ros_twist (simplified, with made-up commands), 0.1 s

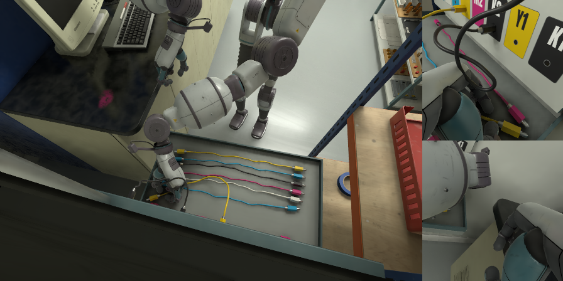R 530 -160 963, 0 -3 -100, 96 -27 1, 17, tips 24 32 133, 25 84 136, 9 54 93. L 902 -10 802, 57 -18 -80, -12 -98 14, 6, tips 23 -40 133, 27 -77 135, 9 -54 93. Base. Camera 947 270 1539, -38 -28 -88, -48 88 -7

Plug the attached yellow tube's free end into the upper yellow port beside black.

right_twist: {linear: {x: 0.000, y: 0.000, z: 0.000}, angular: {x: 0.00, y: 0.00, z: 0.00}}
right_gripper: {position: 0.017}
right_thumb: {thumb_x: 0.000, thumb_y: 0.000, thumb_z: 0.000}
right_index: {index_x: 0.000, index_y: 0.000, index_z: 0.000}
right_middle: {middle_x: 0.000, middle_y: 0.000, middle_z: 0.000}
left_twist: {linear: {x: 0.001, y: -0.002, z: -0.017}, angular: {x: 0.00, y: -0.01, z: 0.02}}
left_gripper: {position: 0.006}
left_thumb: {thumb_x: 0.000, thumb_y: 0.000, thumb_z: 0.000}
left_index: {index_x: 0.000, index_y: 0.000, index_z: 0.000}
left_middle: {middle_x: 0.000, middle_y: 0.000, middle_z: 0.000}
cmd_vel: {linear: {x: 0.000, y: 0.000}, angular: {z: 0.00}}
